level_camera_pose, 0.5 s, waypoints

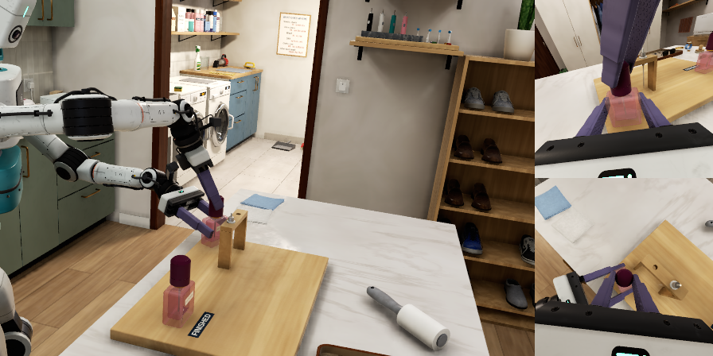R -96 459 1259, 40 90 17, 38 0 -92, 38. L -85 533 1254, 79 29 -55, -57 0 -82, 66. Camera 603, 3 29 96, 100 -9 0
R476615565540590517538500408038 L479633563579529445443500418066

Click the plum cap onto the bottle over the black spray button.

R476620564539591516538500408028 L479633563579529446443500418052
